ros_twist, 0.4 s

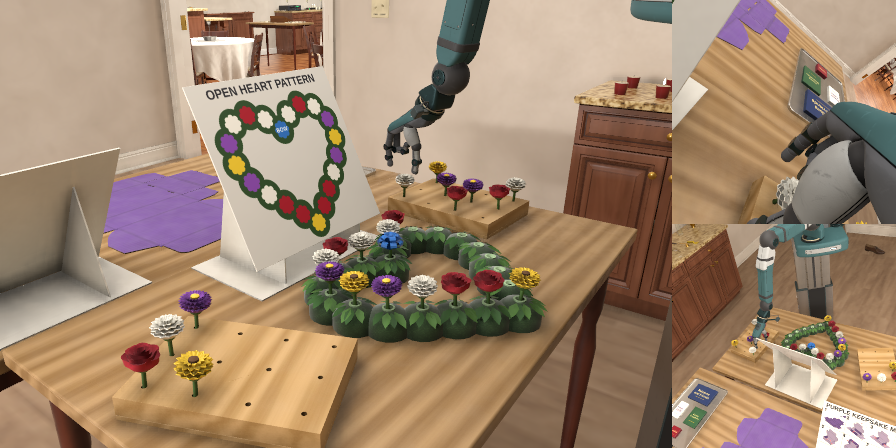R 464 -395 138, 0 0 -100, 69 -72 0, 42, tips 15 8 125, 15 86 126, 7 43 74. Camera 491 875 506, 9 -92 -38, -100 -9 -1

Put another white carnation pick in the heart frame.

twist: {linear: {x: -0.016, y: -0.141, z: -0.033}, angular: {x: 0.01, y: 0.00, z: -0.19}}
gripper: {position: 0.042}
thumb: {thumb_x: 0.000, thumb_y: 0.000, thumb_z: 0.000}
index: {index_x: 0.000, index_y: 0.000, index_z: 0.000}
middle: {middle_x: 0.000, middle_y: 0.000, middle_z: 0.000}
